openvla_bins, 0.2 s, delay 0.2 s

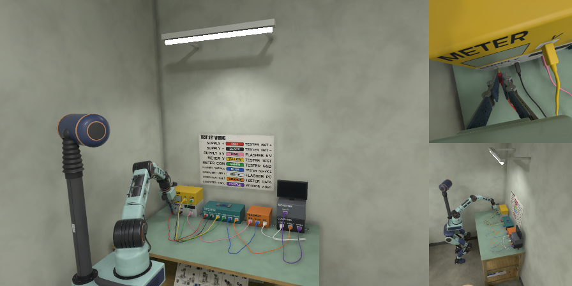R -284 456 1810, 16 86 48, 93 3 -37, 10. Base. Camera 1510, -3 -99 -15

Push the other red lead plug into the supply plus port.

129 127 131 128 128 128 0 128 128 128
